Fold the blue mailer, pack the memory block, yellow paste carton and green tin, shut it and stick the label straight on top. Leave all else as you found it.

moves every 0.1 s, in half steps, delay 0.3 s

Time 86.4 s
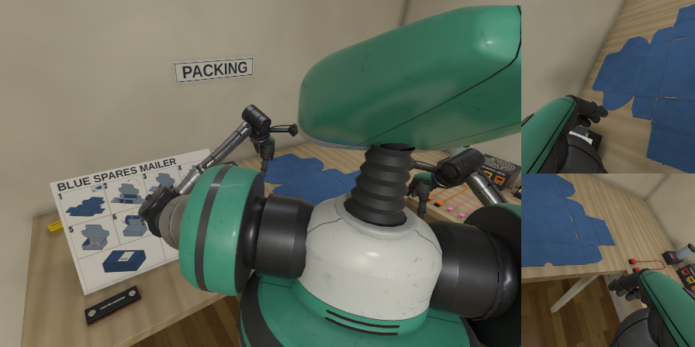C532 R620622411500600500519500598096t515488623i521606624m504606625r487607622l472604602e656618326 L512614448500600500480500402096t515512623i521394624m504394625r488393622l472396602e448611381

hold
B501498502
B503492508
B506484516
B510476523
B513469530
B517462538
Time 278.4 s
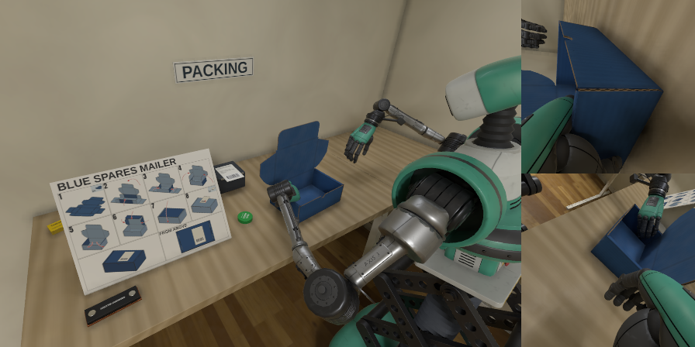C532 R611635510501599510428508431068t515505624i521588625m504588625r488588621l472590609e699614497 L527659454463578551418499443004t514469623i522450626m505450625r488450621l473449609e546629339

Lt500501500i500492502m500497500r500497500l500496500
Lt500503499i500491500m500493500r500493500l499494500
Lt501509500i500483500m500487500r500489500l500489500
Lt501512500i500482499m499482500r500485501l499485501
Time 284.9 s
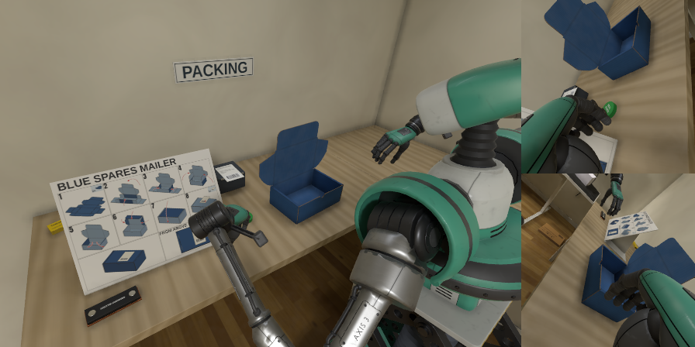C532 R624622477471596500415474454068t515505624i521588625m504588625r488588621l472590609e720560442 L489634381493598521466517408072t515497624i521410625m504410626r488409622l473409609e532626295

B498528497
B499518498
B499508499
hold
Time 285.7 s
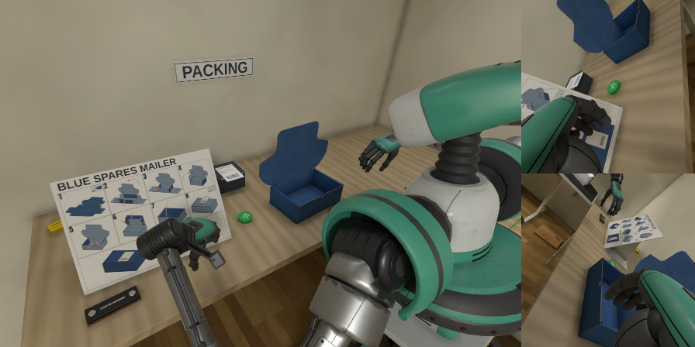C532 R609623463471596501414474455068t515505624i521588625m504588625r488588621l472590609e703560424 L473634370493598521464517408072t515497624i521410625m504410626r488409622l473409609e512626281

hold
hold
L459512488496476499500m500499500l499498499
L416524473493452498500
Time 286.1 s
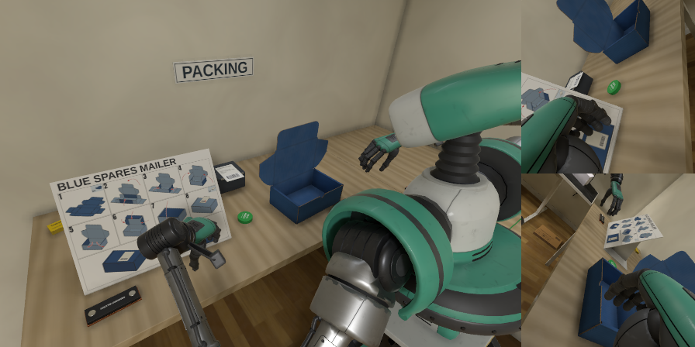C532 R609622463471596501414474455068t515505624i521588625m504588625r488588621l472590609e703560424 L473634370493598521464517408072t515497624i521410625m504410626r488409622l473409609e512626281

L398530467491444499500
L395530465491442499500
L395530465490442501500
L396528467490442501500
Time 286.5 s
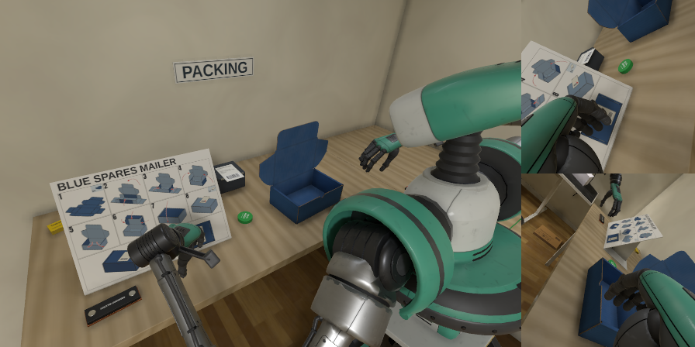C532 R609623464471596501414474455068t515505624i521588625m504588625r488588621l472590609e703560424 L462637366490598515485514402073t515497624i521410625m504409626r488409622l473410609e512626281

L396528467490442501500
L394530468492442500500e471474507
L394530468492442500500
L401526470492446500500
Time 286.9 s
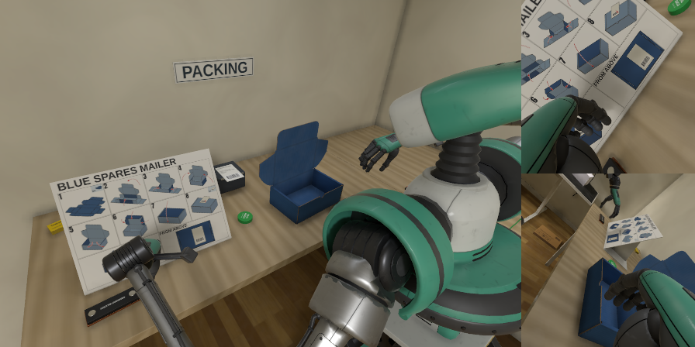C532 R609623463471596501414474455068t515505624i521588625m504588625r488588621l472590609e703560424 L440644358488599503527506404073t515497624i521410625m504409626r488409622l473411609e510624281

L438516482494464502500
L477504493
L497498499499498503500
hold
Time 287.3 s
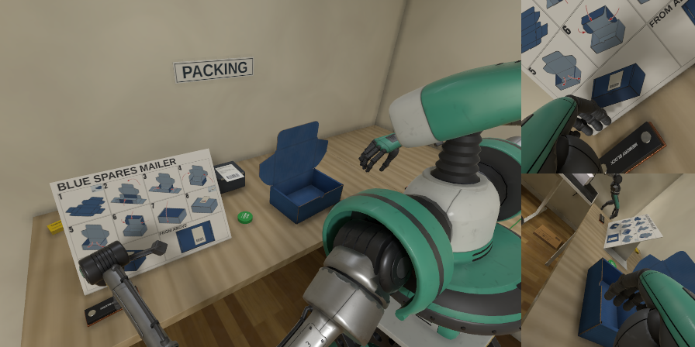C532 R609623463471596501414474455068t515505624i521588625m504588625r488588621l472590609e703560424 L419650351490599492562500421073t515497624i521410625m504409626r488409622l473411609e503618284

L500504500t500496500i500504500m500503500r500503500l500501500
L499524503500504500500t500493500i500506500m500505500r500505500l500503500
L499546504500506500500l499502500
L499548504500506500500t500499500i500501500m500501500r500504500l499499499
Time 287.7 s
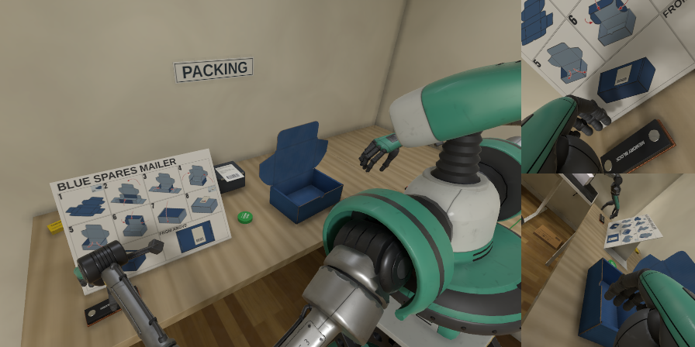C532 R609623463471596501414474455068t515505624i521588625m504588625r488588621l472590609e703560424 L418650351489599491564500423073t515497624i521410625m504409626r488409622l473411609e502617284

L500540500500504500500t500492500i500504500m500502499
L500528500t500499500i500501500m500503500
L500520500
L500510500
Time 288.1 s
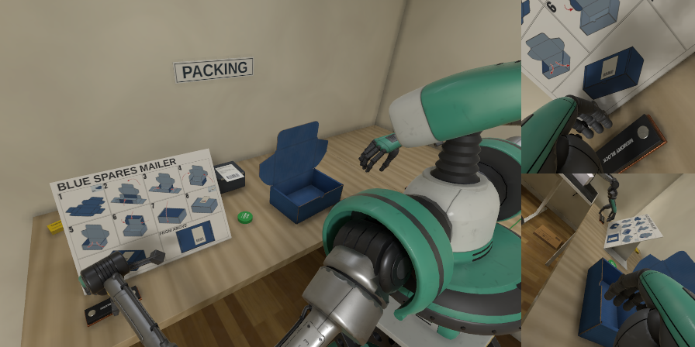C532 R609623463471596501414474455068t515505624i521588625m504588625r488588621l472590609e703560424 L418659351489599491561500421062t515491624i521415625m504413626r488414622l474417611e502619285

hold
hold
hold
L499502498t500495500i500505500m500505500r500505500l499497498
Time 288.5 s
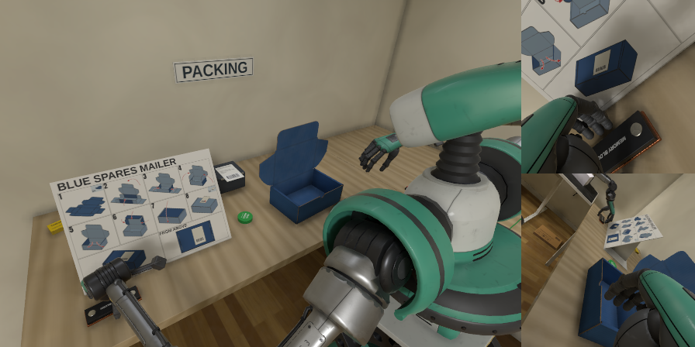C532 R610623463471596501414474455068t515505624i521588625m504588625r488588621l472590609e703560424 L418662351488599492561500421058t515490624i521417625m504416625r488415622l474417611e503620285

L499498498l499497498
Lt500495500m500505500r500505500l499497498
Lt500496500i500505500m500505500r500505500l499497498
Lt500496500i500505500m500505500r500505500l499497498
Lt500496500m500505500r500505500l499496498
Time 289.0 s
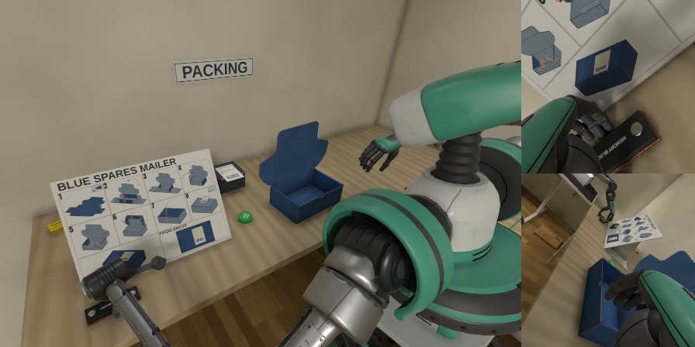C532 R609623464471596501414474455068t515505624i521588625m504588625r488588621l472590609e703560424 L418662351489599492561500421051t515486624i521420625m504420626r488419622l474417611e503620285

Lt500496500i500504500m499505500r500505500l499492498
Lt500497500i500504500m499505500r500505500
Lt500497500i500504500m500501499r500505500
Lt500501500i500504500r500505500
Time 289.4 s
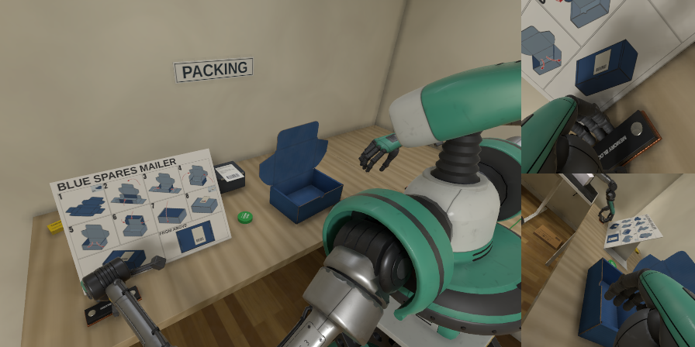C532 R609623463471596501414474455068t515505624i521588625m504588625r488588621l472590609e703560424 L418662351489599491561500421041t515482624i521425625m505426626r488425622l474417611e503620285

Li500499500m500501499r500505500
Lt500493499i500503500m500503500r500501500
Lt500486498i500506499m500505500r500503499l500501500
Lt501481496i500508498m500505499r500503499
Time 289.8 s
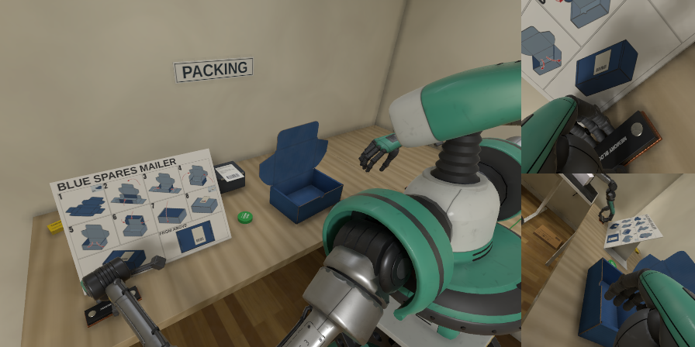C532 R609623463471596501414474455068t515505624i521588625m504588625r488588621l472590609e703560424 L418662351489599491561500421039t515481624i521428625m504427625r488430622l473409609e503620285

L503492501t501483496
L506464505500502500500t500483496i500509498m500506498l500502501
L517438514500506500500
L542436529500512500500t500484497m500507498
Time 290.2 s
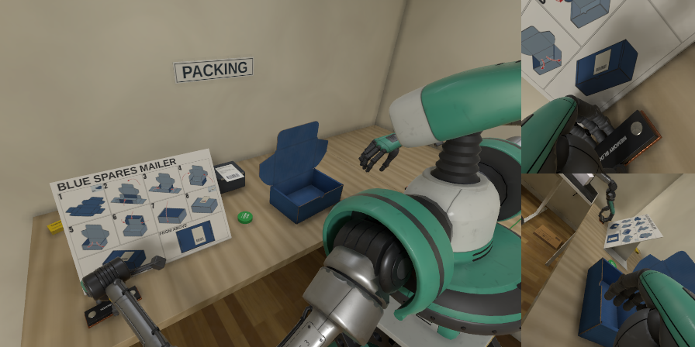C532 R609623463471596501414474455068t515505624i521588625m504588625r488588621l472590609e703560424 L418662351489599491561500421035t516479624i521429625m504429625r488431622l473411609e503620285

L566452545500520500500l500499500
L583466558500524500500
L593474565500526500500e504498492
L596478567500528500500e501494496
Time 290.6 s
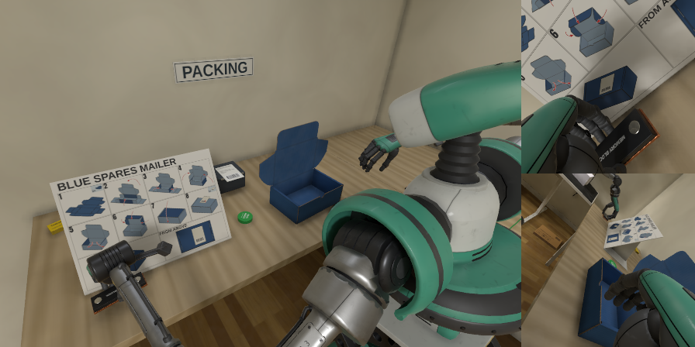C532 R609622463471596501414474455068t515505624i521588625m504588625r488588621l472590609e703560424 L424651356488599492555500417035t516479624i521428625m504429625r488433621l473412610e502618284

L596476567500530500500e494492502
L596474569501530497500e487488506
L598476566501528497500
L596474567500528500500
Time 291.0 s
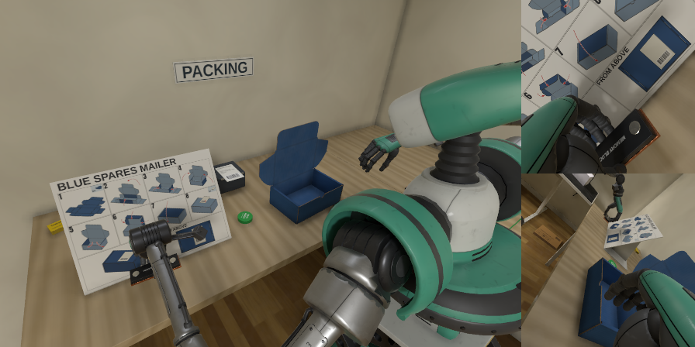C532 R609622463471596501414474455068t515505624i521588625m504588625r488588621l472590609e703560424 L443646370486599494538500407035t516479624i521428625m504429625r488433621l473412609e504618283

L596474567500528500500
L594476567502528499500
L589478565501526497500
L575480554501522497500
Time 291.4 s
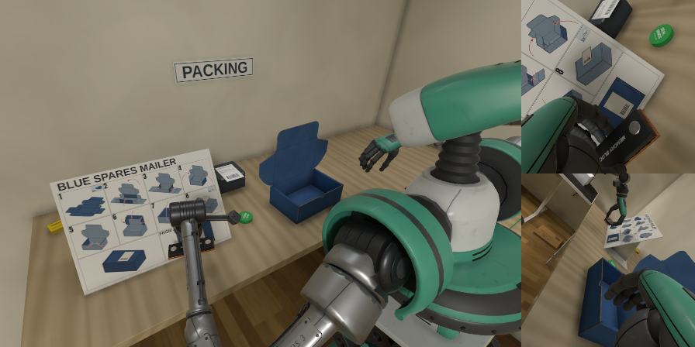C532 R609623463471596501414474455068t515505624i521588625m504588625r488588621l472590609e703560424 L464641384485599497517500402035t516479624i521428625m504429625r488433621l473412609e500615285

L560484544502518499500
L554486538502516499500e476474530
L558486545502518499500e483536553
L573486559501522497500
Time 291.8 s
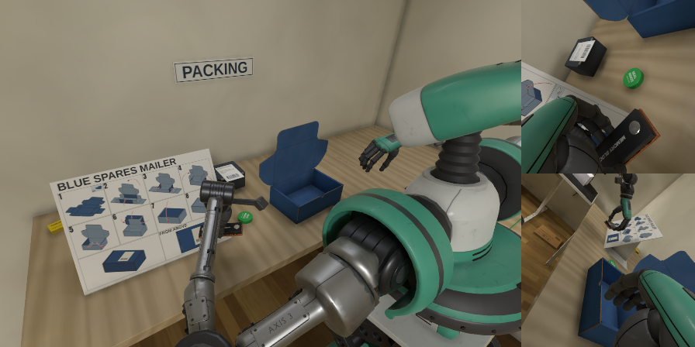C532 R609623464471596501414474455068t515505624i521588625m504588625r488588621l472590609e703560424 L481637397486599500500500400035t516479624i521428625m504429625r488433621l473412609e492604290

L583488571502526499500
L586494576500528500500
L587498580500528500500
L587498580502528499500t499484496m501508497r500500501
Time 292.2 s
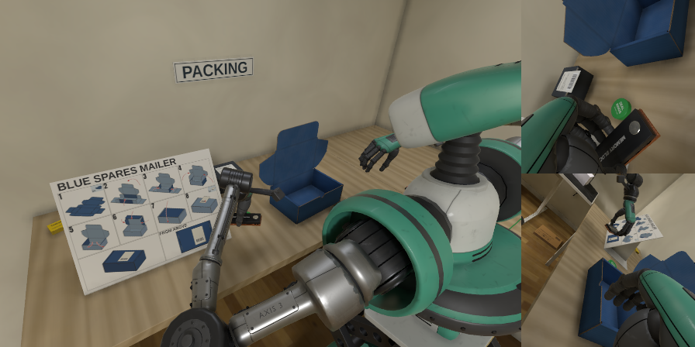C532 R609622463471596501414474455068t515505624i521588625m504588625r488588621l472590609e703560424 L495635408486599502485500401035t516479624i521428625m504429625r488433621l473412609e487608301

L585500580502528499500
L585500580502526499500
L587500580502526499500i499509498r500501500
L587500578502528499500
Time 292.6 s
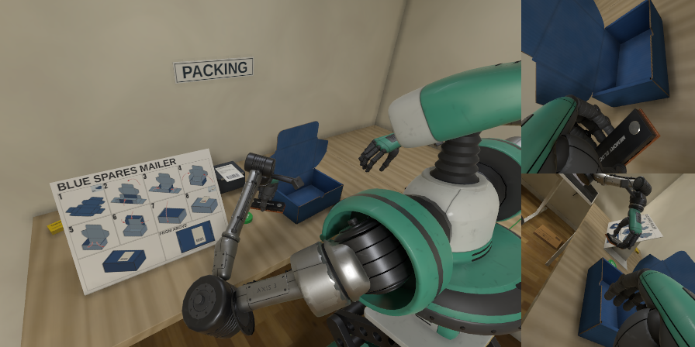C532 R609623464471596501414474455068t515505624i521588625m504588625r488588621l472590609e703560424 L514635425487599505464500407035t515479624i521429625m504429625r488433622l473412609e488621325

L585502578502528499500
L585502580502528499500
L585500580502528499500
L585500580502526499500
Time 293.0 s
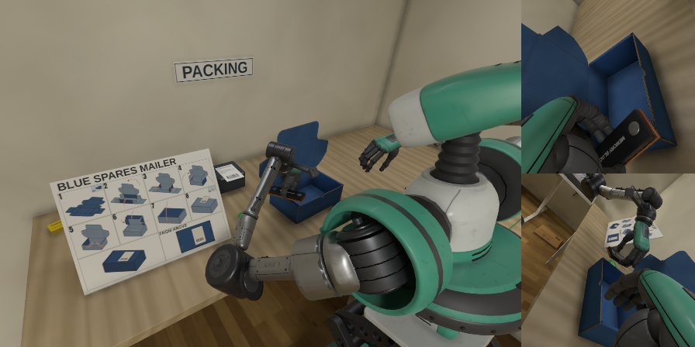C532 R609623464471596501414474455068t515505624i521588625m504588625r488588621l472590609e703560424 L532636443488599507446500416035t515479624i521429625m504429625r488433622l473412609e494624348

L585502580502526499500t501483496r500502500
L585502580501528497500
L565500562501522497500
L530498530
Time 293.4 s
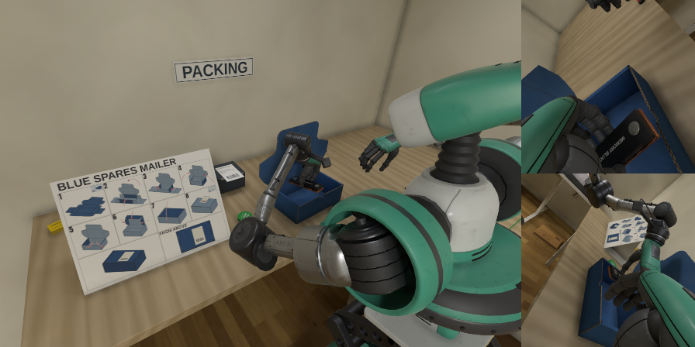C532 R609623464471596501414474455068t515505624i521588625m504588625r488588621l472590609e703560424 L551636460489599509430499428035t515479624i521429625m504429625r488433622l473412609e504622368

Lr500500499
hold
hold
hold
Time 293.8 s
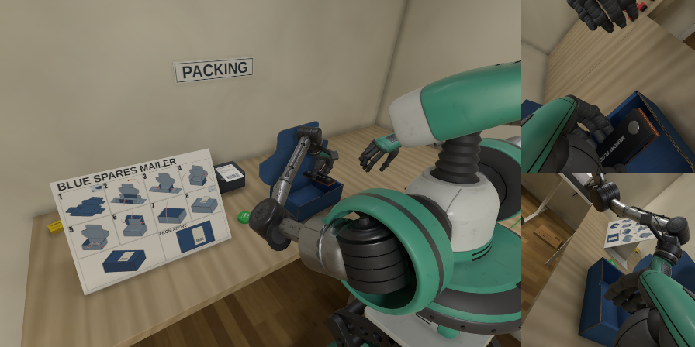C532 R610623464471596501414474455068t515505624i521588625m504588625r488588621l472590609e703560424 L562637471491599511422499438035t516479624i521429625m504429625r488434622l473412609e515617381

L497524505
L493552511
L491564511
L493562511
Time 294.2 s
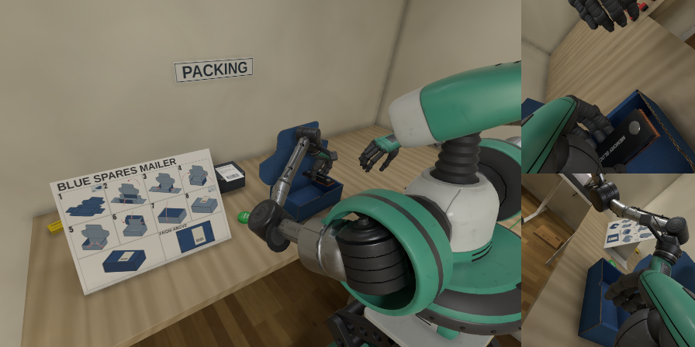C532 R609623464471596501414474455068t515505624i521588625m504588625r488588621l472590609e703560424 L562637471492599511422500438035t516479624i521429625m504429625r488434621l473412609e515618381

L497560505
L499556503
L500540500
L500524500
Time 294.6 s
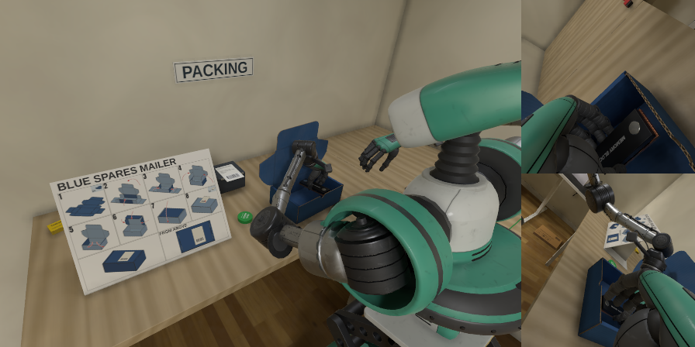C532 R609623464471596501414474455068t515505624i521588625m504588625r488588621l472590609e703560424 L560651473492599511422500437035t516479624i521429625m504429625r488434621l473412609e516622379

L500512500
hold
Lr500499501
hold
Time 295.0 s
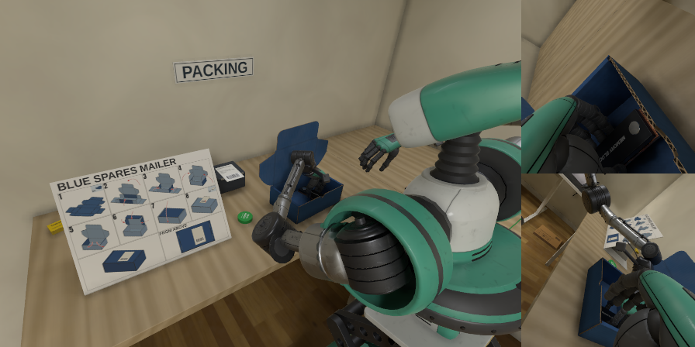C532 R609623464471596501414474455068t515505624i521588625m504588625r488588621l472590609e703560424 L560659474492599511422500437035t516479624i521429625m504429625r488434621l473412609e518625377

hold
hold
hold
L499500498
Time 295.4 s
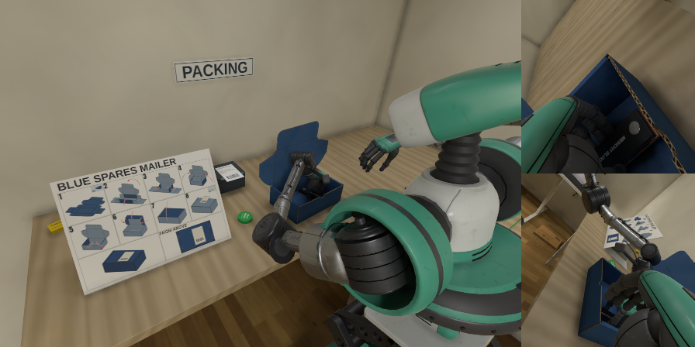C532 R609623464471596501414474455068t515505624i521588625m504588625r488588621l472590609e703560424 L560660474492599511422500438035t516479624i521429625m504429625r488434622l473412609e518626377

L499504498
L500508500
L500512500
L500512500
L499498498
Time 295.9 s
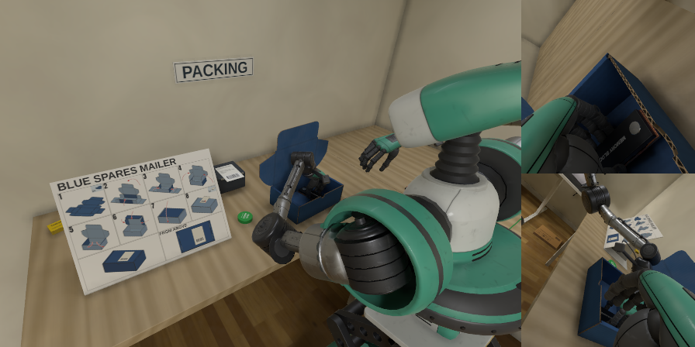C532 R609623464471596501414474455068t515505624i521588625m504588625r488588621l472590609e703560424 L560660473491599512422501438035t516479624i521429625m504429625r488434622l473412609e518626377

hold
hold
L500498500
hold
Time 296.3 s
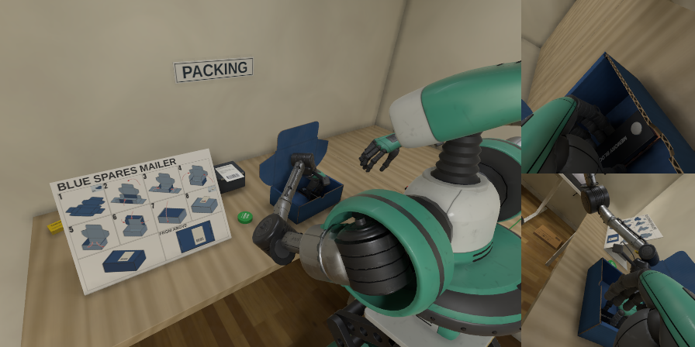C532 R609623463471596501414474455068t515505624i521588625m504588625r488588621l472590609e703560424 L560661473491599512422501438035t516479624i521429625m504430625r488434621l473412609e518626377

hold
L500500500t500490498i500505499m500505498
Lt500498500i500501500m500501500r500500501l500499500
Lt500501500i500499500m500499500r500499500
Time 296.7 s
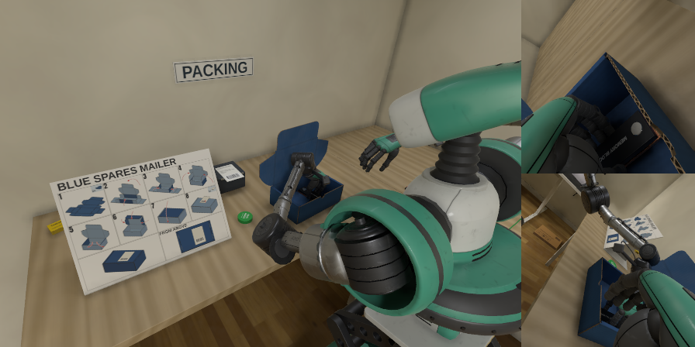C532 R609623463471596501414474455068t515505624i521588625m504588625r488588621l472590609e703560424 L560660473491599512422500438035t516479624i521429625m504429625r488434621l473412609e518626377

Lt500501500i500498500m500498500r500498500l500498499
Lt500501500i500498500m500498500r500496500l500498499
Lt500502500i500497500m500497500r500496500l500497499
L500498500t500506500i500495500m500494500r500491500l500496499
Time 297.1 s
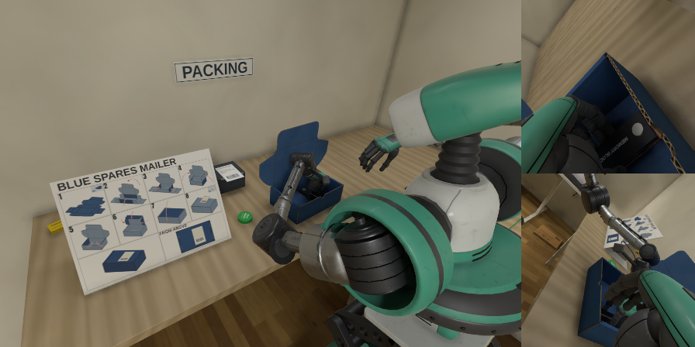C532 R609623463471596501414474455068t515505624i521588625m504588625r488588621l472590609e703560424 L560660473491599512422501438038t516481624i521428625m504428625r488434621l473411609e518626377

Lt500505500i500495500m500494500r500489500
Lt499503500
Li500498500l500501500
Ll500502501
